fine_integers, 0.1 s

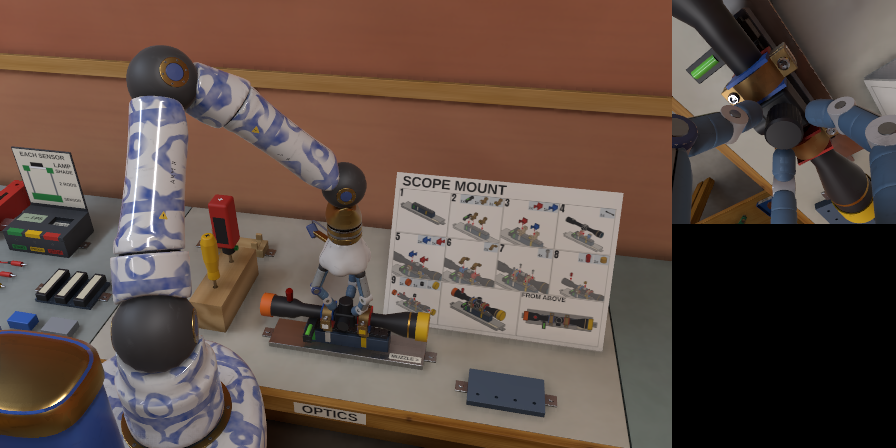R 384 -185 114, 0 0 -100, 40 -92 0, 35, tips 0 -26 146, 22 13 147, -22 13 147. Base. Camera -491 -384 915, 80 19 -57, 22 -98 -3
38423,-18481,11402,-30718,-6460,-11,3546,0,-2551,14636,2241,1268,14686,-2240,1306,14674,0,0,0

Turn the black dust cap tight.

38431,-18477,11480,-27936,-14311,2,3522,0,-2501,14629,2314,1255,14682,-2195,1376,14664,14,-7,0
